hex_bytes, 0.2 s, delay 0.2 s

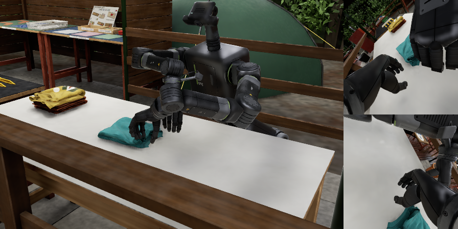R 21 514 1197, -4 100 4, 8 4 -100, 34, tips 14 23 125, 21 71 125, 4 71 125, -13 72 122, -28 73 109. L -81 517 1107, -8 99 11, 74 13 -66, 33, tips 15 -23 124, 21 -71 125, 4 -72 125, -13 -71 122, -28 -74 109. Base. Camera 600, 0 36 93, 100 -1 0

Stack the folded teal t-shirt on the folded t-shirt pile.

7F07CD7FB7F7817870A5C8008008008008008008008008008008008007FF8168008077E97FE7E780881AA0E7FE8168008007E78007FF7F48018007E78007FF7E9800800800800
